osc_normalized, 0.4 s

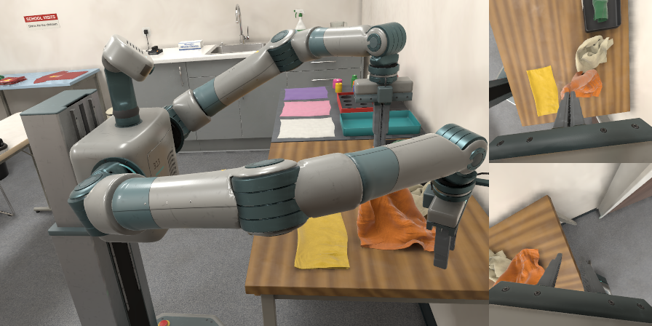R 776 -211 949, 9 19 -98, -49 -85 -21, 43. L 686 68 1076, 0 1 -100, 100 0 0, 2. Base. Camera 509 -925 1497, -16 89 -42, 99 13 -9

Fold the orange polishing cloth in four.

[-0.129, 0.130, -0.036, 0.267, 0.233, -0.257, 0.33, -0.014, 0.021, 0.136, 0.000, 0.000, 0.000, 0.96, 0.000, 0.000, 0.000]
